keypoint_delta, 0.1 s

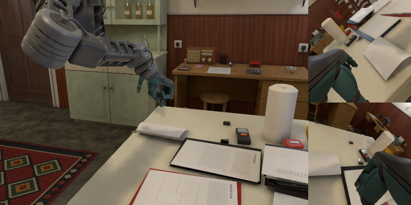R 26 329 967, 1 100 0, 89 -1 46, 0, tips 21 44 80, 17 47 124, 6 43 75, -10 40 66. L -32 388 1314, 0 100 1, -86 -1 51, 72, tips 15 13 123, 15 -105 124, 6 -44 74, -10 -40 66. Base. Camera 539, 0 32 95, 100 1 0

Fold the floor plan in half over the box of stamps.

done
